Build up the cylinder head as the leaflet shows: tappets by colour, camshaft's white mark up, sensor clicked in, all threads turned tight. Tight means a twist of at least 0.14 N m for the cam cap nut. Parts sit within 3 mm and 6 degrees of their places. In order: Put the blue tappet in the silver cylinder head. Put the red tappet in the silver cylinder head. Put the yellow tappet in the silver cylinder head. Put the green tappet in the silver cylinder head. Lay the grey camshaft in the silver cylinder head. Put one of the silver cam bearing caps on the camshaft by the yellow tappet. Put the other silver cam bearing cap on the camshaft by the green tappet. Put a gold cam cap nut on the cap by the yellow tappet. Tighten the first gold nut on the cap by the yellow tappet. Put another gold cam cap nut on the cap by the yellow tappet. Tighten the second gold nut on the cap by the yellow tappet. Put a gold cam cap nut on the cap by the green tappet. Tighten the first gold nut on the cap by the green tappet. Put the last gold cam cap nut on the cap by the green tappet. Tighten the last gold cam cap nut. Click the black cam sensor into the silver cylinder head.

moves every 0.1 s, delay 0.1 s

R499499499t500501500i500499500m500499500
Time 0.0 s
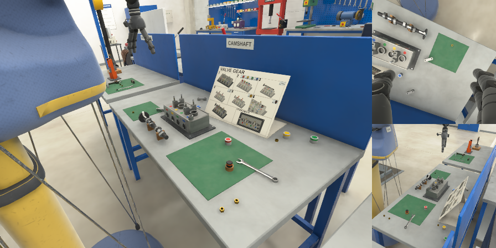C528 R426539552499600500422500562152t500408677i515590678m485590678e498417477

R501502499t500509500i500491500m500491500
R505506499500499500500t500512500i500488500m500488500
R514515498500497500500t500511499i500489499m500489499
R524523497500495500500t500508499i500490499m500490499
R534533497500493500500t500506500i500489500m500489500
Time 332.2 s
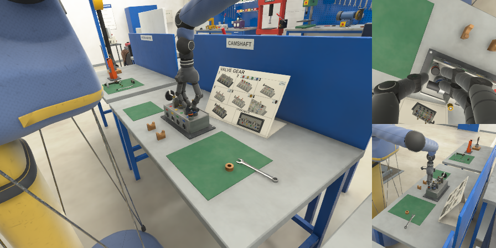C528 R489589474499600500423499564023t500477676i515523678m485522678e559465401

R498461500e498454499
R498471501t500499500e497463500
R498484500e500482496
R499491500
hold
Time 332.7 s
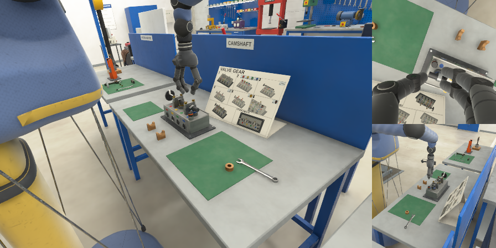C528 R489577474499600499423499564025t500476676i515524678m485523678e558450401

hold
hold
hold
hold
hold
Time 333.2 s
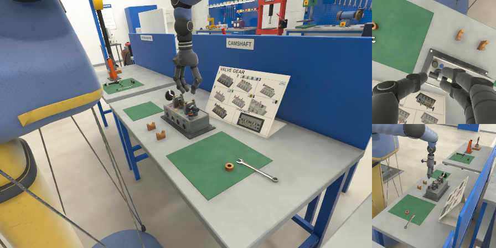C528 R489577473498600499423499564025t500476676i515524678m485523678e558450402

hold
hold
hold
hold
hold
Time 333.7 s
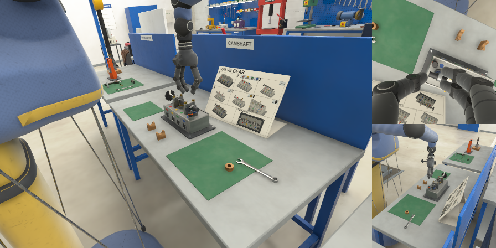C528 R489577473498600499423499564025t500476676i515524678m485523678e558450401

done
